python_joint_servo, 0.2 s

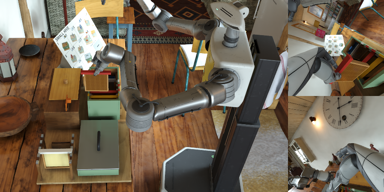R joints 51 49 7 87 -77 77 -142, 605 -222 571, -16 92 -37, 96 23 18, 104, tips 9 -10 133, 25 112 135, 7 113 135, -11 113 131. L joints 78 53 -65 117 66 -55 -2, 667 36 323, 46 5 -89, -17 98 -3, 5, tips 16 -35 135, 18 -65 135, 7 -49 68, -11 -46 60. Torso joints 716. Base. Camera 381 1365 1379, 2 -75 -67, -99 -9 6
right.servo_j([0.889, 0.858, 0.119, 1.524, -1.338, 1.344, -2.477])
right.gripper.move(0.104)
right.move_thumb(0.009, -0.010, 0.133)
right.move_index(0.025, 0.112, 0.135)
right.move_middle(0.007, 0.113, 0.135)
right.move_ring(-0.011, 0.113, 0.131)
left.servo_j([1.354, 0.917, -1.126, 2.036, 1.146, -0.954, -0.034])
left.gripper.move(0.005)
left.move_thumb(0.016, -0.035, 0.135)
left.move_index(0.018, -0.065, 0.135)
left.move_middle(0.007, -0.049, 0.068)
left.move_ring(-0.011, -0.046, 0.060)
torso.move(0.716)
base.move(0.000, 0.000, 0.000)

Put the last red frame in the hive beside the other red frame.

left.servo_j([1.355, 0.815, -1.151, 2.037, 1.038, -0.990, 0.068])
left.gripper.move(0.000)
left.move_thumb(0.022, -0.071, 0.119)
left.move_index(0.023, -0.033, 0.120)
left.move_middle(0.007, -0.048, 0.068)
